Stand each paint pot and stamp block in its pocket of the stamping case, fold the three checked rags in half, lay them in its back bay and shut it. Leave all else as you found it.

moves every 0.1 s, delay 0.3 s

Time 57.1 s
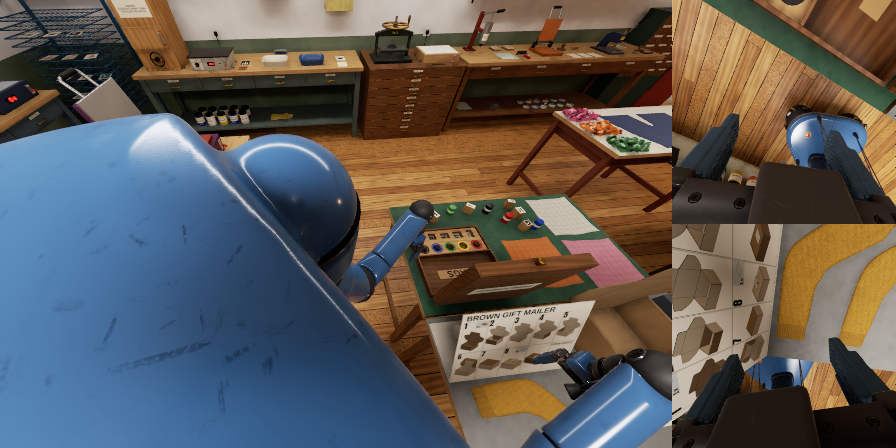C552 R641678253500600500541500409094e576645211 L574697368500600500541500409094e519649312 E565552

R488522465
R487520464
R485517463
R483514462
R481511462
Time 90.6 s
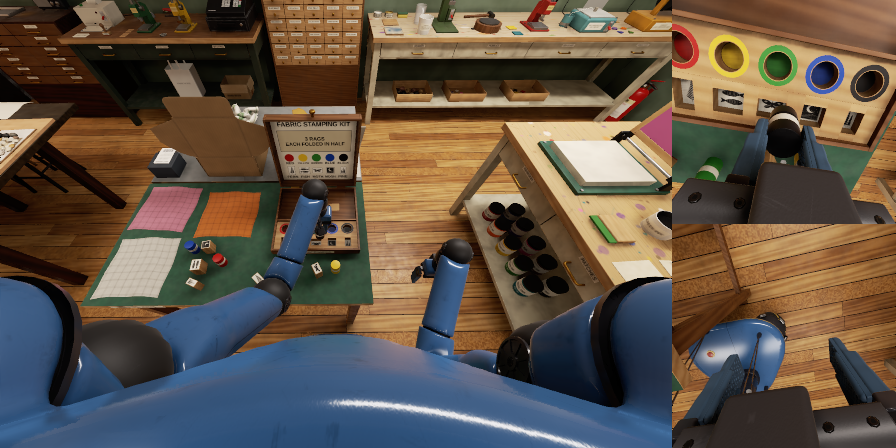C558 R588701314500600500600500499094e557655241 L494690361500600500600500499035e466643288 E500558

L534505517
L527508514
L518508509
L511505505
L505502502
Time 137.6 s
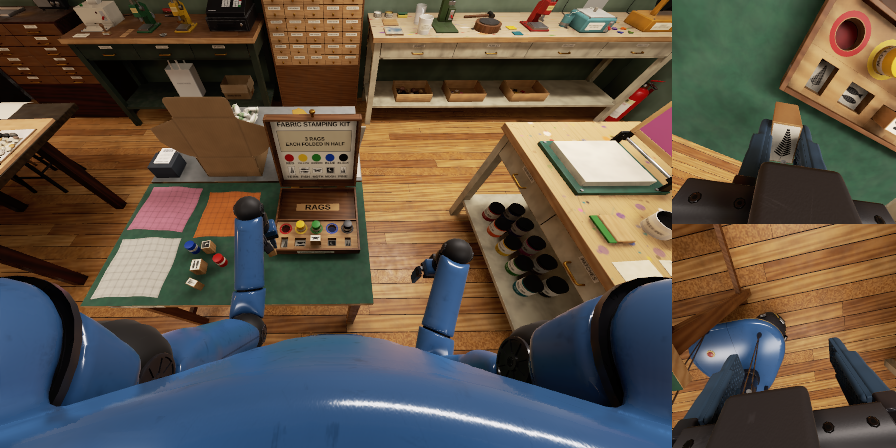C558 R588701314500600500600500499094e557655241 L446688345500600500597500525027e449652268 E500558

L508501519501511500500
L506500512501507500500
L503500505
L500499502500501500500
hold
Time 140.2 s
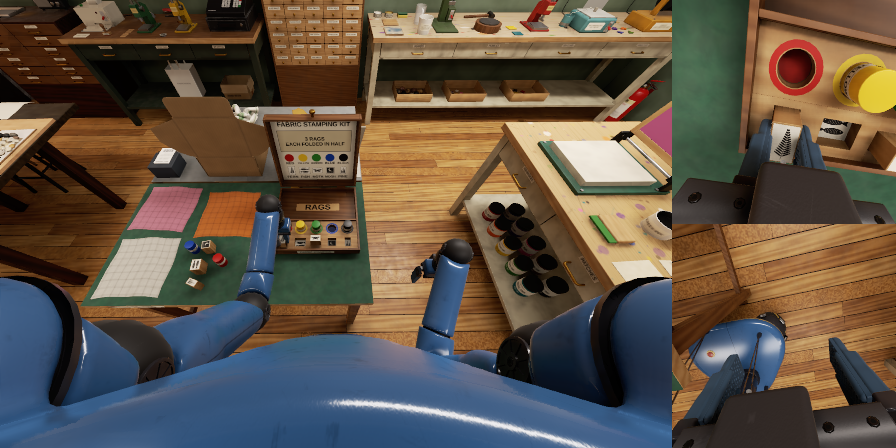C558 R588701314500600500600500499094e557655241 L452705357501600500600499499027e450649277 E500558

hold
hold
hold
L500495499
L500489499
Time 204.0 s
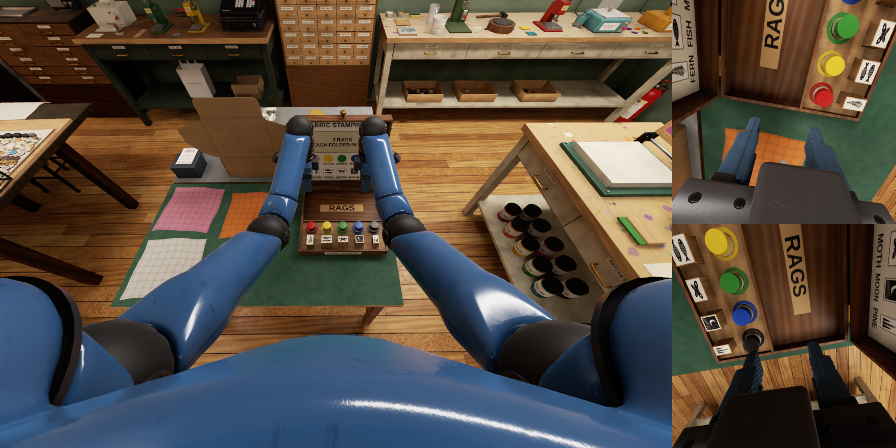C558 R532662392500600500501500600051e542619315 L480662393500600500499500400050e460620316 E500558

B502567501
B503566501
B503565501
B502563501
B502559501
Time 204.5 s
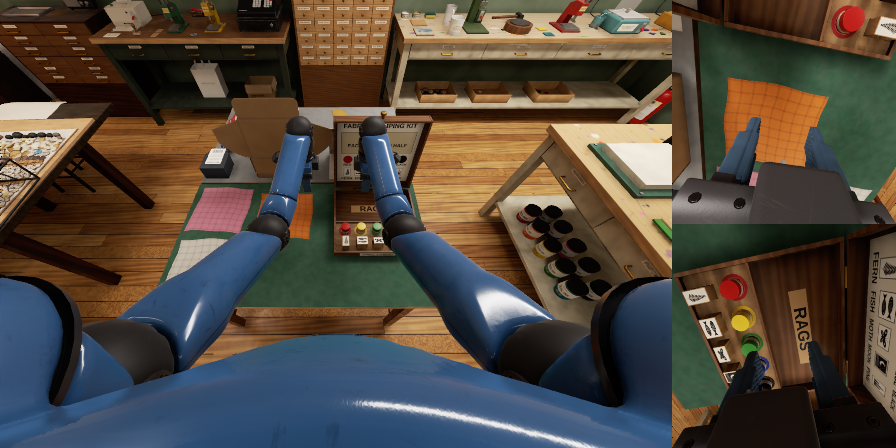C558 R533662393500600500501500600051e542619315 L480662393500600500499500400050e461620316 E500558

B502555501
B502551501
B501546500
B501539500
B501532501
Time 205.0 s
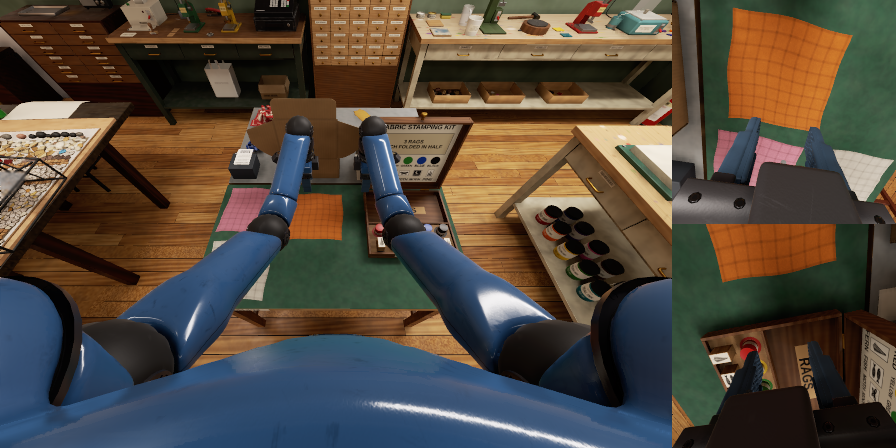C558 R533662393501600500501500600051e544619315 L480662393500600500499500400050e462620316 E500558

B501525501
B501518500
B501510500
hold
hold
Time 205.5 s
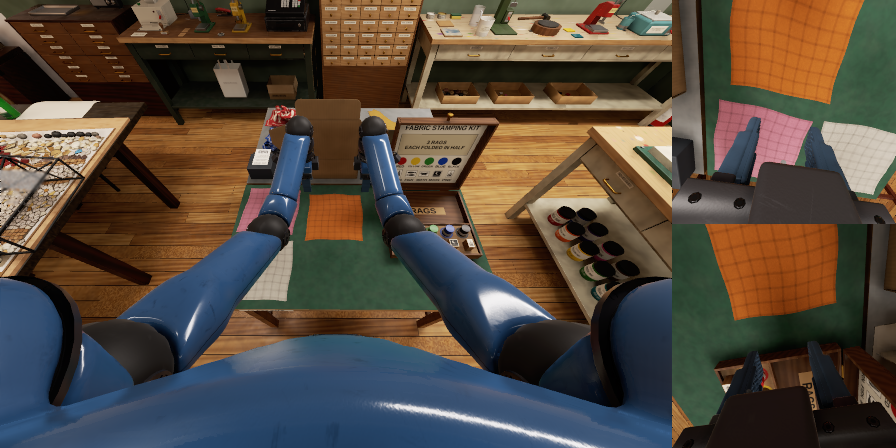C558 R533662392501600500501500600051e546619315 L480662393500600500499500400050e465620316 E500558

hold
hold
hold
hold
R499501500 L499501500
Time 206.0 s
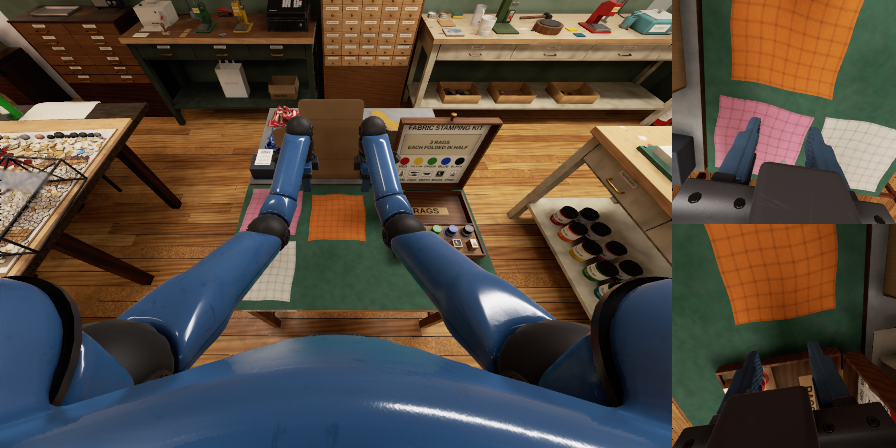C558 R532662393500600500501500600051e545619315 L480662393500600500499500400050e464620316 E500558

R500504500e500505500 L500504500e500505500
R501510500e500511500 L501510500e500511500
R501517500e500517500 L501516500e500517500
R500522500e500521500 L500522500e500521499
R500526499e500523499 L500527500e500523499
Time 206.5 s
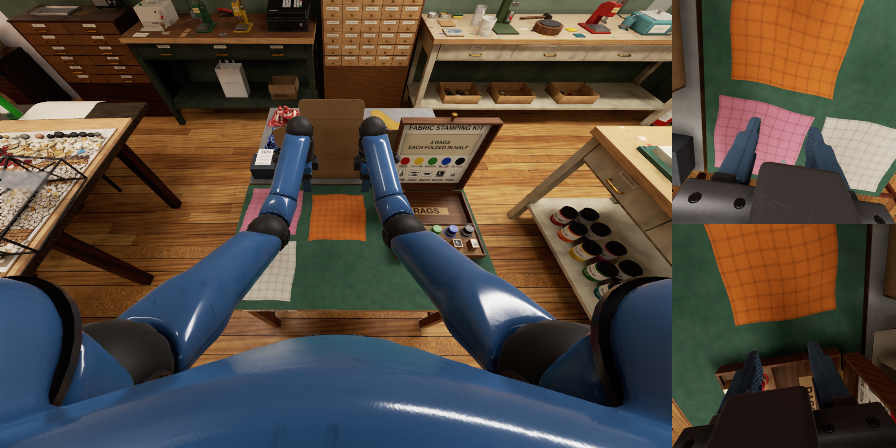C558 R533662393500600500501500600051e546620315 L480662393500600500499500400050e465620316 E500558

R500525500e500522499 L500525500e500522499
R500522500e500521500 L500521499e500521500
R500519499e500520500 L500519499e500521500
R500519499e500520500 L500519500e500520500
R500518500e500520500 L500518500e500520500
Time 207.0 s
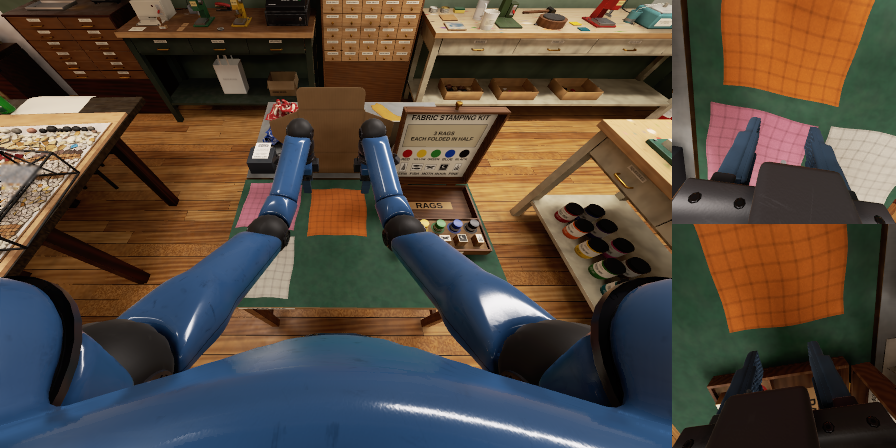C558 R533664393500600500501500600051e546621315 L480664393500600500499500400050e465621316 E500558

R500520500e500520500 L500520500e500521500
R500520500e500521500 L500521500e500521500
R500521500e500521500 L500521500e500521500
R500520500e500521500 L500520499e500521500
R500520499e500521500 L500519499e500521500
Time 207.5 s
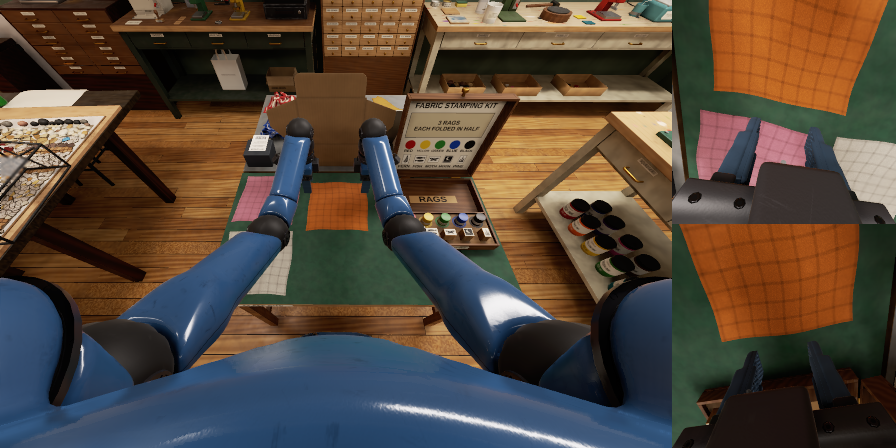C558 R533664393500600500501500600051e546621315 L480664393500600500499500400050e464621316 E500558

R500519499e500521500 L500519500e500520500
R500517500e500520500 L500517500e500520501
R500513500e500518501 L500513500e500518501
R500507500e500511501 L500507500e500511501
hold
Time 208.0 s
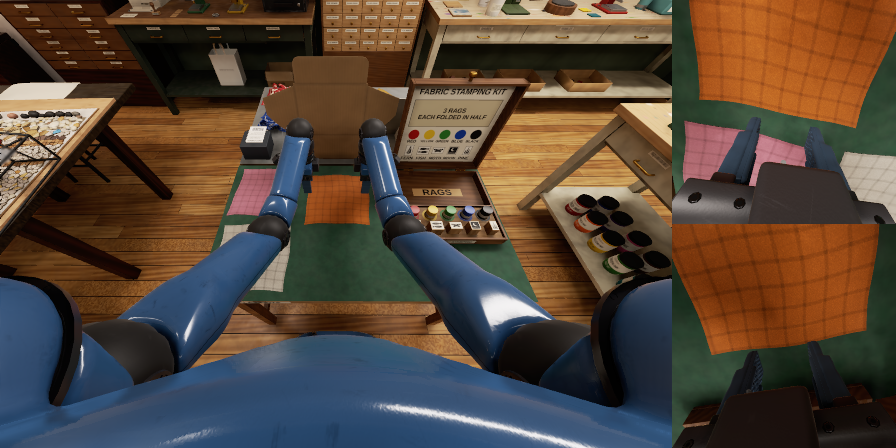C558 R533663392500600500501500600051e546621315 L480663393500600500499500400050e464621316 E500558

hold
hold
hold
hold
R501506500 L501506500
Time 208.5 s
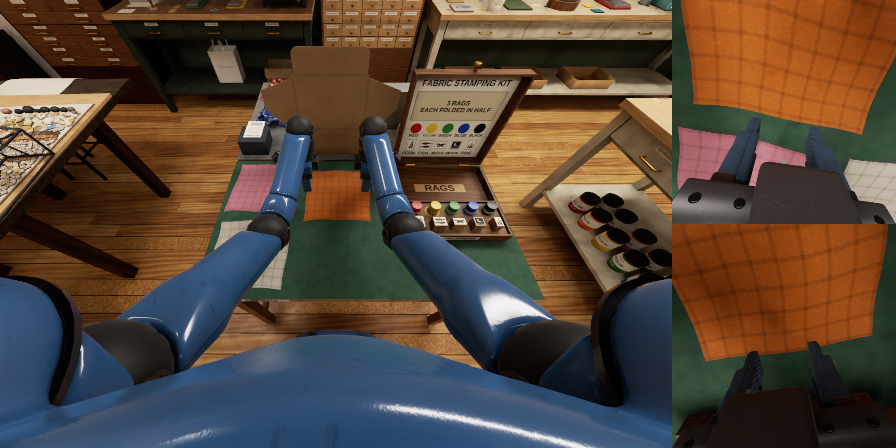C558 R533662393500600500501500600051e546619315 L480661393500600500499500400050e464619316 E500558

R502512499 L502512500
R503518499 L503519501
R504522500500501500500 L503523501500501500500
R504522500 L503522501
R503518500 L502518501
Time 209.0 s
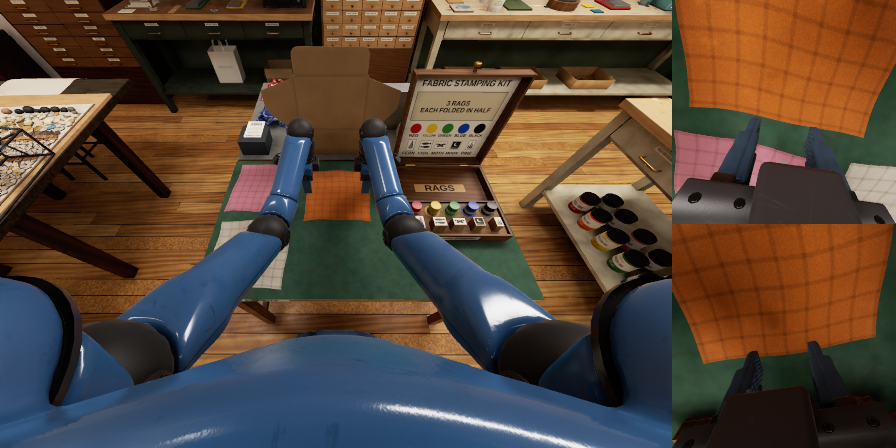C558 R533665392500600500501500600051e546620314 L480665393500600500499500400050e465620316 E500558

R502513500 L501513501
R501509499 L500508500
R500505499 L500505500
R500503499 L500503500
R500502500500500500497 L500501500
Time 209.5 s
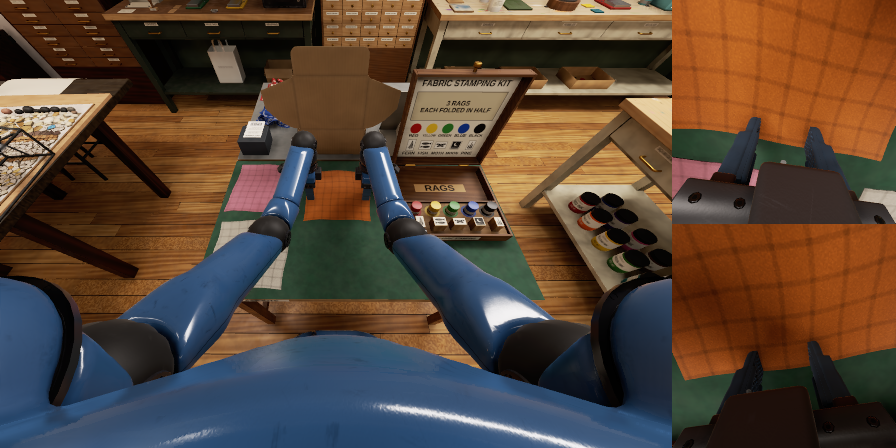C558 R535675393500600500502500600051e547622313 L482675394500600500498500400050e465620315 E500558

hold
hold
R500502500500500500509
hold
hold
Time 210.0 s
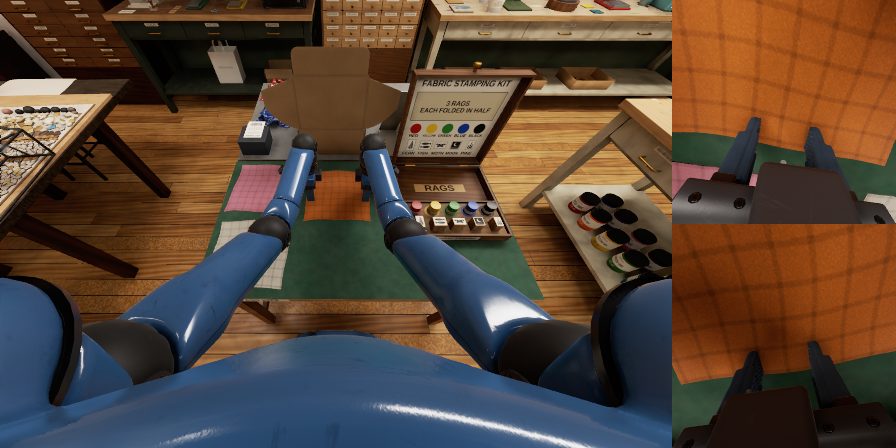C558 R535676393500600500502500600051e547622314 L482676394500600500498500400050e465620316 E500558

R500502500
hold
hold
R500503500 L500502500
R500503500500500501494 L500503500500500500494
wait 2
R500503500
L500503500500500500497
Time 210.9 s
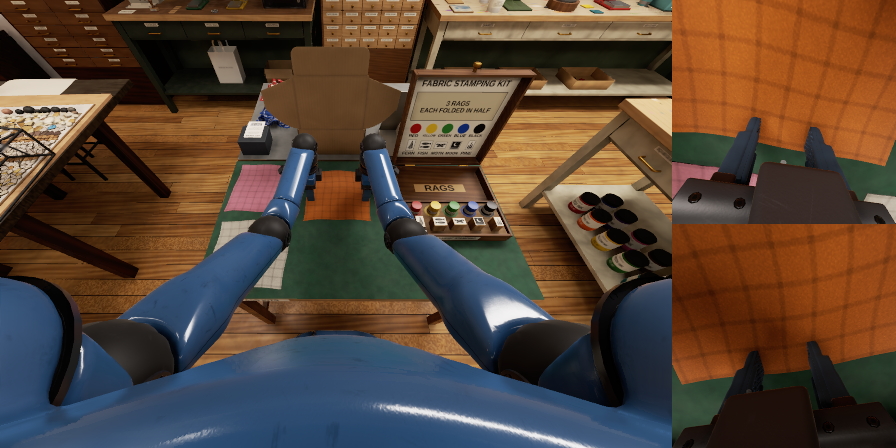C558 R535676393500600500502500600049e547622314 L482676394500600500498500400050e465620316 E500558

hold
hold
R500503500500500500493 L500503501500500500495
hold
hold
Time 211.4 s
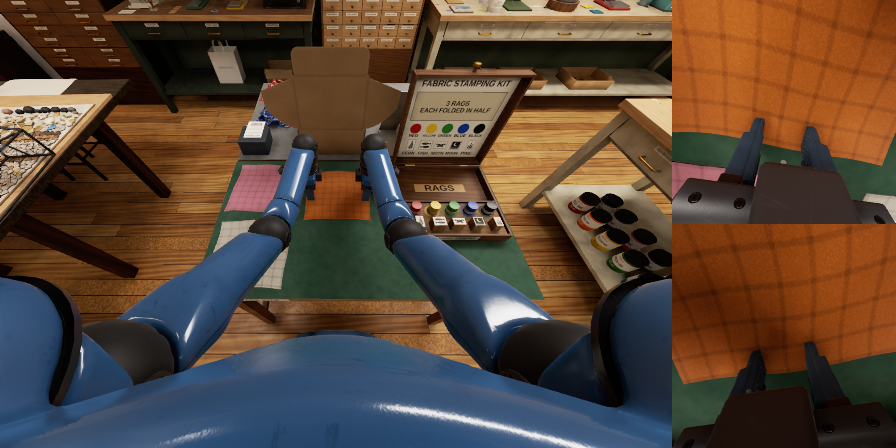C558 R535676393500600500502500600044e547622314 L482676394500600500498500400043e465620316 E500558

hold
R500503501500500500493 L500503501500500500493
hold
hold
R500503501500500500494 L500503500500500500493
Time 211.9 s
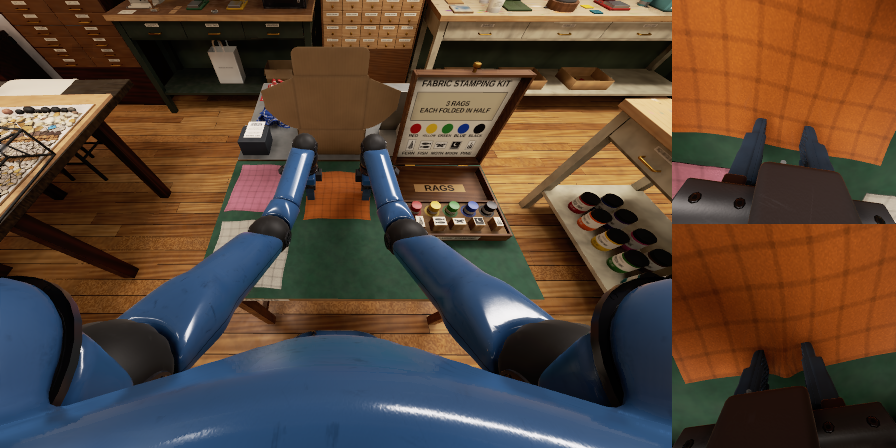C558 R535676393500600500502500600032e547622314 L482676394500600500498500400033e465620316 E500558

hold
R500503501500500500497
hold
hold
R500503501500500500495 L500503501499500499493
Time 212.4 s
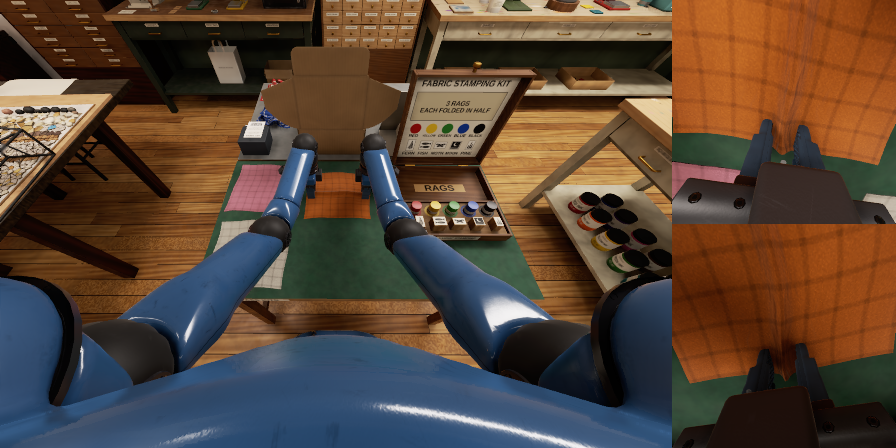C558 R535676393500600500502500600024e547622314 L482676394500600500498500400026e465620316 E500558

hold
L499503500500500500500
hold
R500503500500500500493 L500503500500500500494
hold
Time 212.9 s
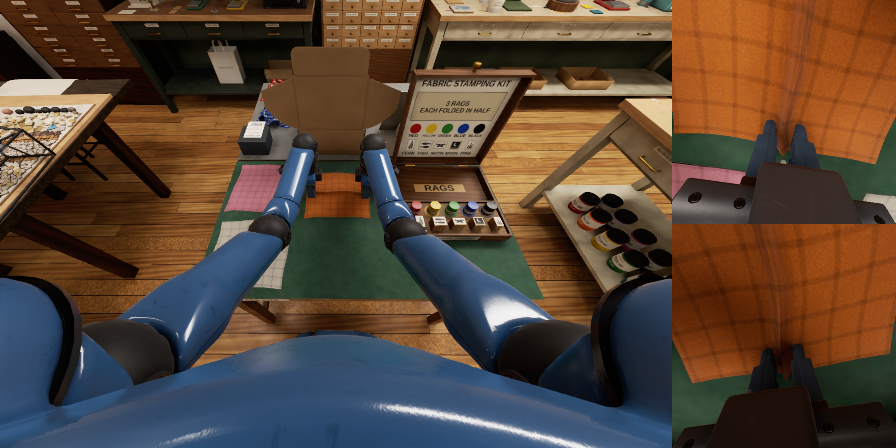C558 R535676393500600500502500600020e547622314 L482676394500600500498500400019e465620316 E500558

hold
R500503500500500500497
R500503500500500500495 L499503501500500500495
hold
R500503501499500500497 L499503501500500500497
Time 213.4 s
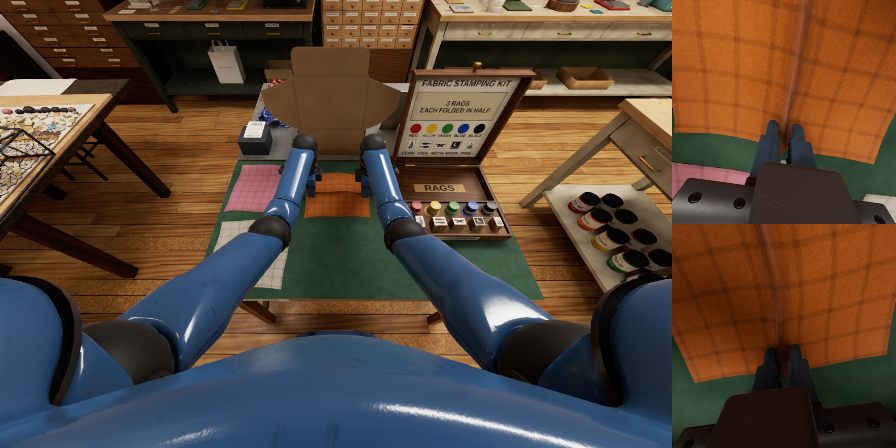C558 R535676393500600500502500600011e547622314 L482676394500600500498500400014e465620316 E500558

hold
hold
L500503500
hold
hold
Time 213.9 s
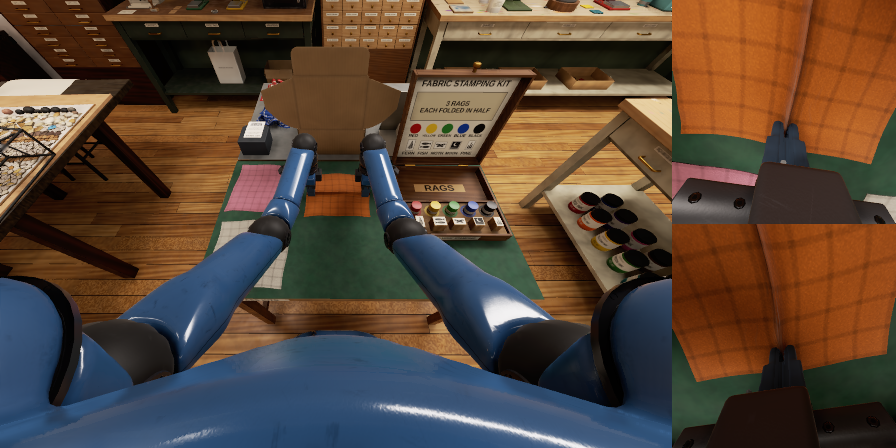C558 R535676393500600500502500600003e547621314 L482676394500600501498501400003e465620316 E500558

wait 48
R500500501501500501500 L499499500
R500496501 L499495500
R500489501501500500500 L500489500
R500482500 L500482500501500500500
R500479499502501500500 L500478499
R501478499 L500478499501500500500
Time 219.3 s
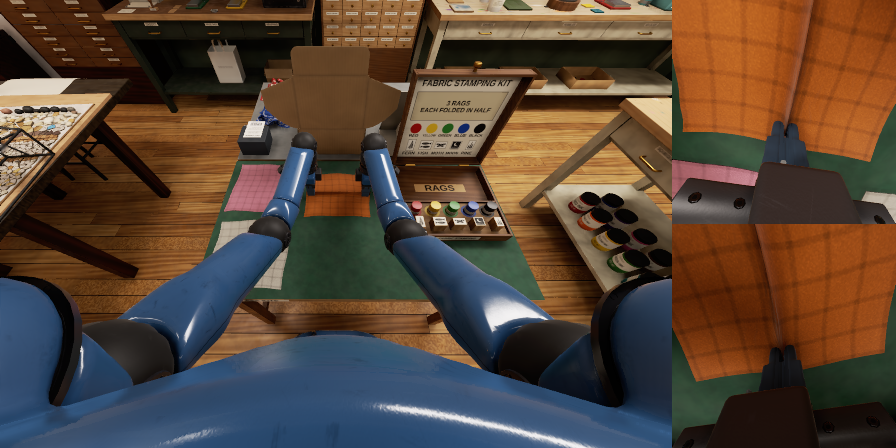C558 R535674392500600501502499600003e547622313 L482674393500600500498500400003e465620315 E500558

R501479500502500500500 L500478500502500500500
R500477502504500500500 L499478501503500500500
R500476502505500500500 L499477502505500500500
R501474503507500500500 L499474503507500500500
R501473503509500500500 L500473503508500500500
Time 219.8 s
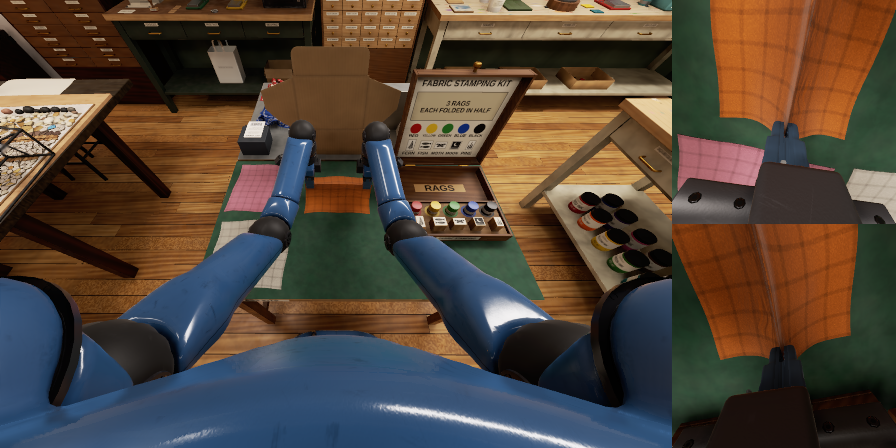C558 R535662393500600505503495600003e547623313 L482662394500600504498504400003e465621315 E500558

R500473504509500500500 L500473504509500501500
R500475506509500499500 L500474507510500501500
R501475510510500499500 L500475510511500500500
R501476512511500500500 L500476512511500500500
R500477513511500500500 L500478513510500500500
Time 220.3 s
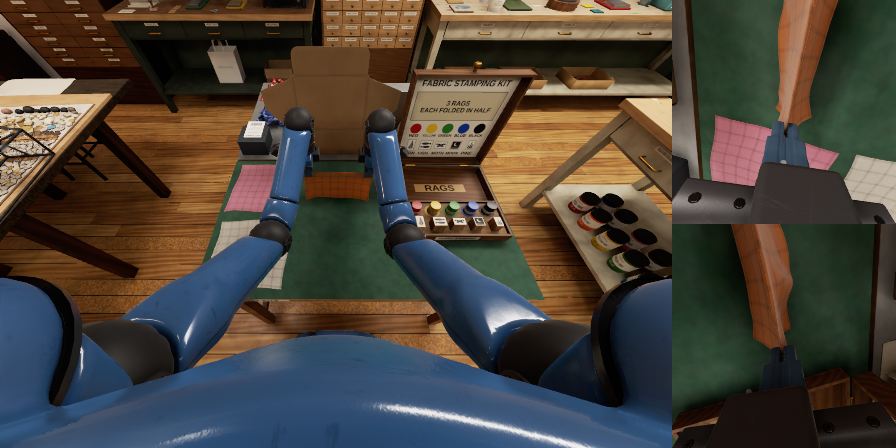C558 R535648395500598521503479598003e547624311 L482648397500598520498520402003e465623314 E500558

R500483510509500500500 L500483511508500500500
R500489506505500500500 L500489506506500500500
R501496503502500500500 L500495503
R501498501
hold
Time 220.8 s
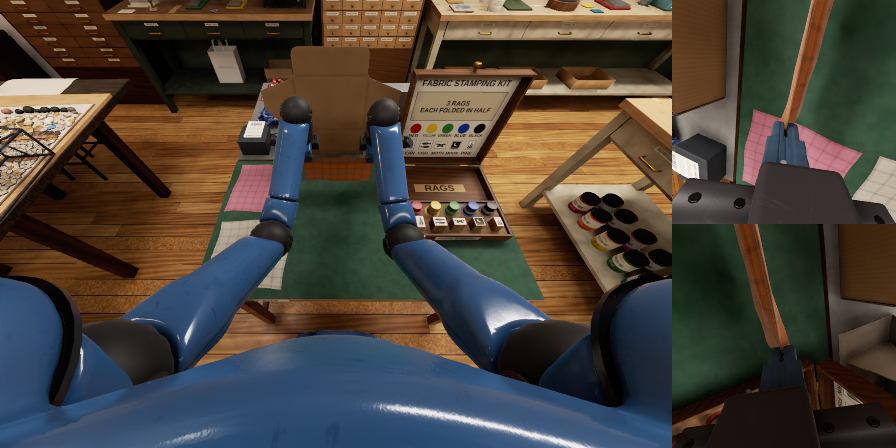C558 R535638401500593537503463593003e546624311 L482637402501593536498536407003e466622314 E500558

hold
hold
hold
hold
hold
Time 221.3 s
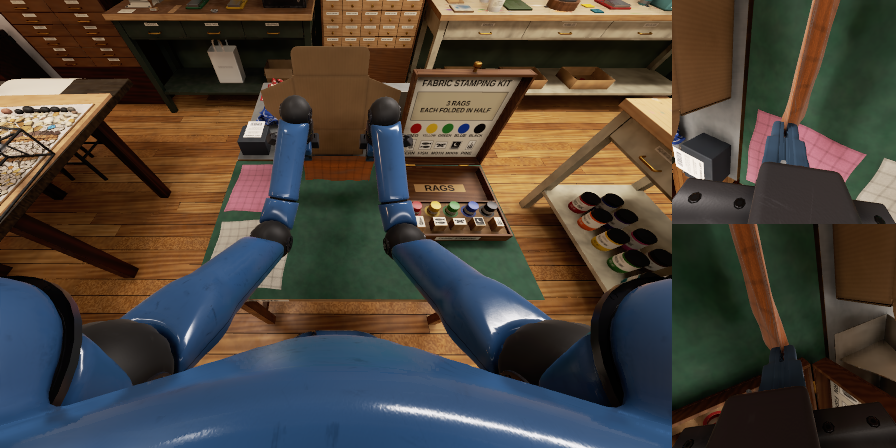C558 R535637401500593537503463593003e547624311 L482637402501593537498537407003e466622313 E500558

hold
hold
hold
hold
hold
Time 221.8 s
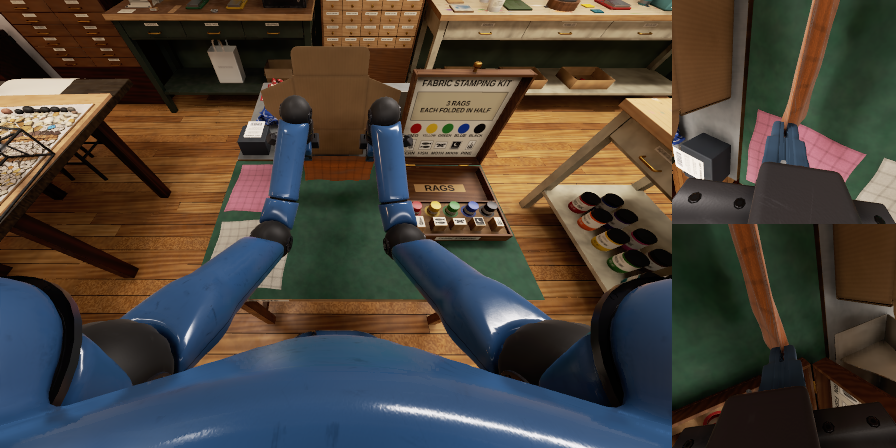C558 R535637401500593537503463593003e547624311 L482637402501593537498537407003e466622313 E500558

R500496502501500499500 L500495502
R500492504 L500491504
R499490505500500499500 L499490505501500500500
R500491505 L500492504
R500494503 L500494502
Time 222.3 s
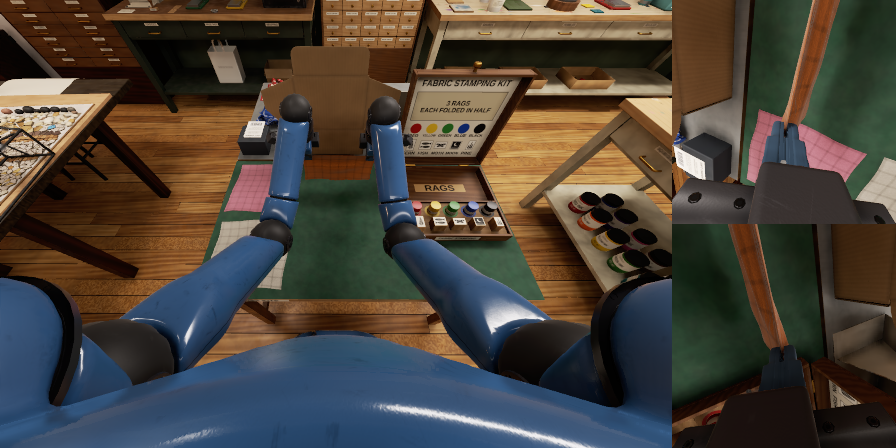C558 R535636402501592538502462592003e546623312 L482635403501593537498537407003e466621315 E500558

hold
L500499500
hold
hold
hold
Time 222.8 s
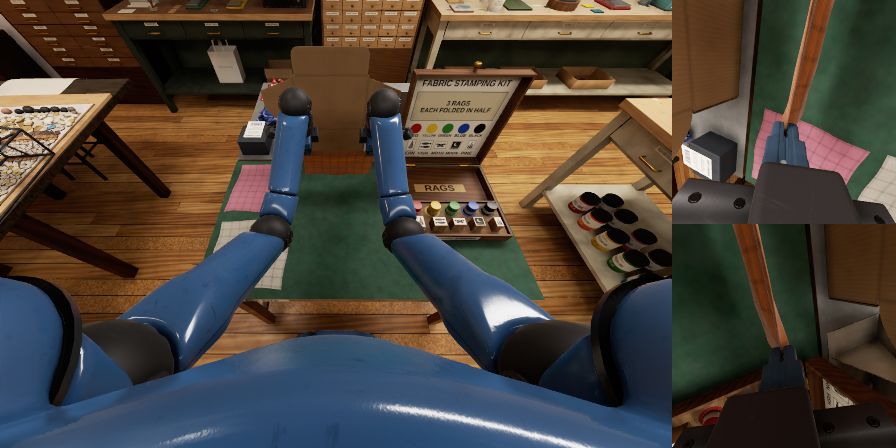C558 R535633403501593538502462593003e546621314 L482633404501593537498537407003e466620316 E500558

hold
R500499499 L499500499
hold
hold
hold
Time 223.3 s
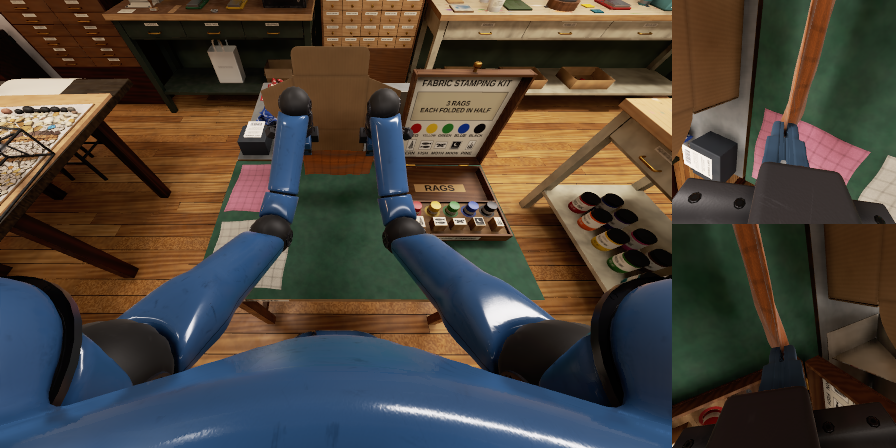C558 R535633403501593538502462593003e546621314 L482633404501593537498537407003e466620316 E500558

B500498500
B500493500
B500485500
B500476500
B500468500
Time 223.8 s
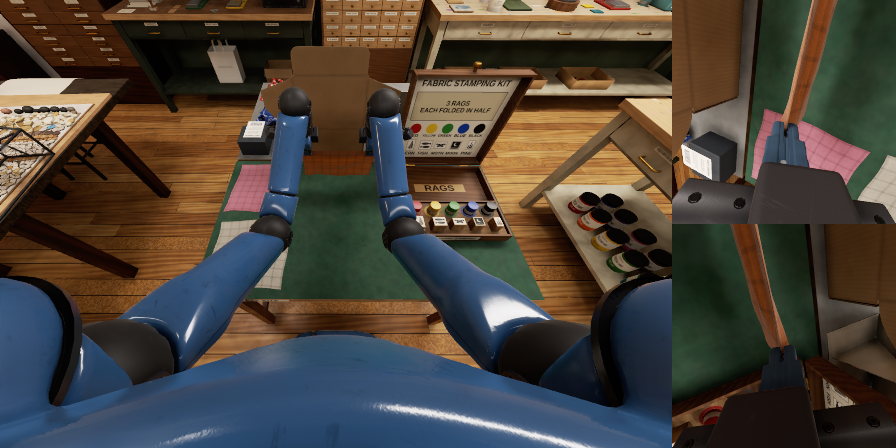C558 R535633403501593538502462593003e547621314 L482633404501593537498537407003e467620316 E500558

B500460500
B500453501
B500447501
B500442501
B500438500
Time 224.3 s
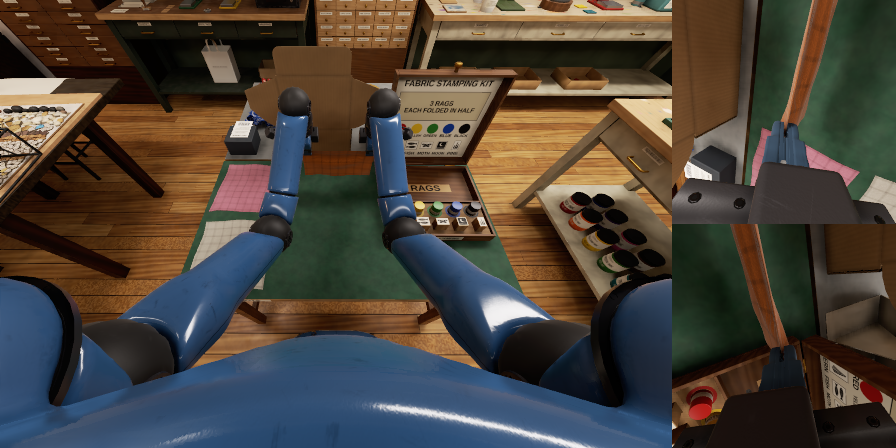C558 R535633403501593538502462593003e546621314 L482633404501593537498537407003e466620316 E500558

B500436500
B500435501
B500435501
B499437501
B499439500
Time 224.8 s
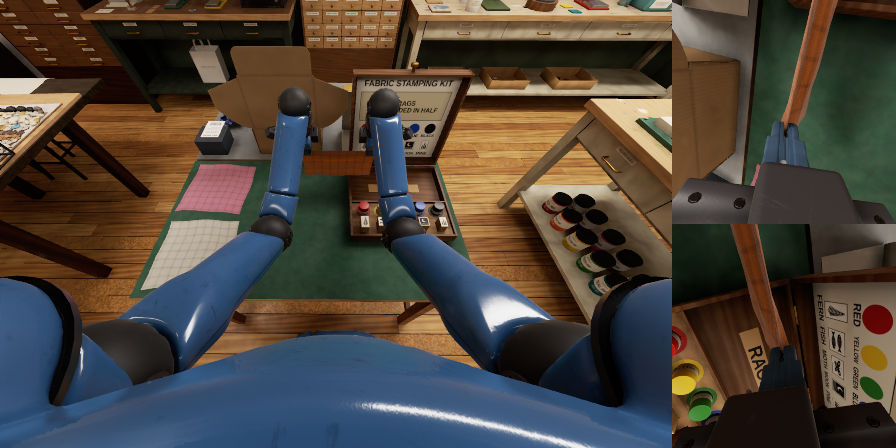C558 R535633403501593538502462593003e546621314 L482633404501593537498537407003e466620316 E500558

B500443500
B500448500
B500454501
R498500500 L498500500 B500461501
B500469501
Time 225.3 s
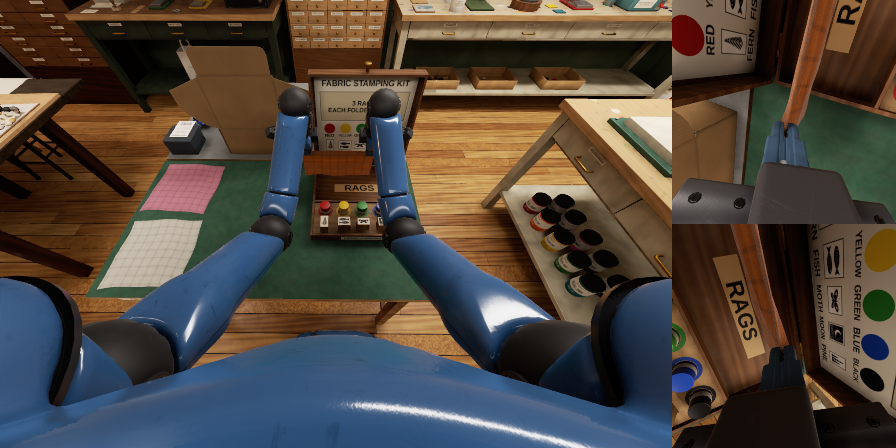C558 R535633403501593538502462593003e545621314 L481633404501593537498537407003e465620316 E500558

B500477500
B500485500
hold
hold
hold
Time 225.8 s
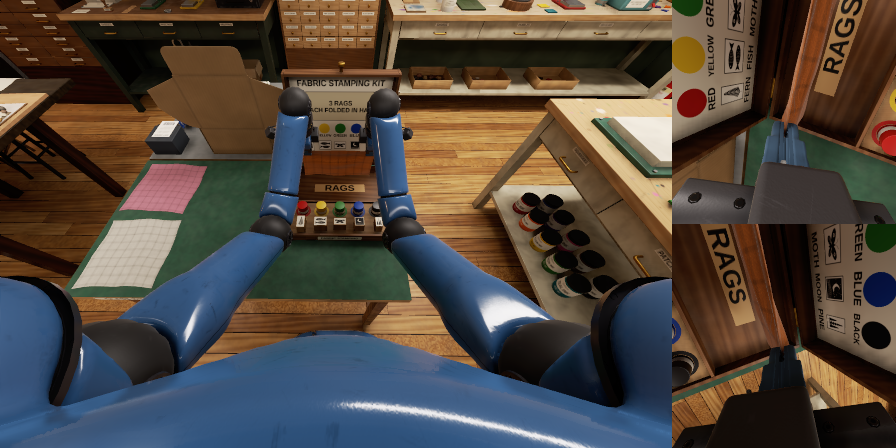C558 R535633403501593538502462593003e545621314 L481633404501593537498537407003e465620316 E500558

hold
hold
hold
hold
hold
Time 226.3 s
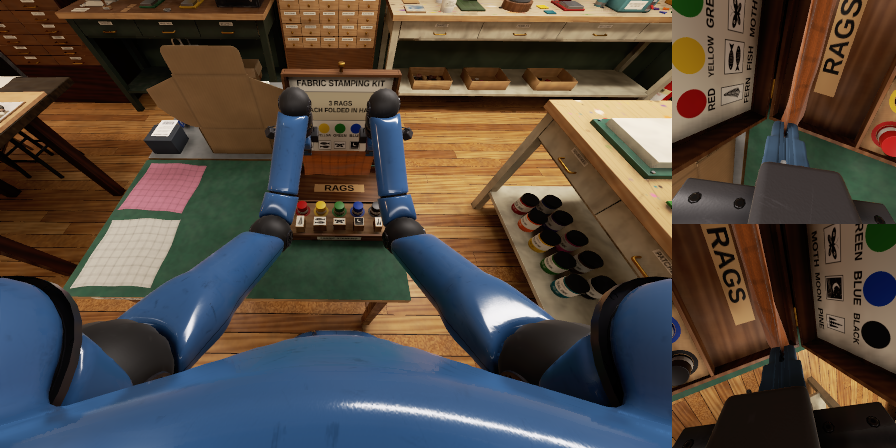C558 R535633403501593538502462593003e546621314 L482633404501593537498537407003e466620316 E500558

hold
hold
hold
hold
hold
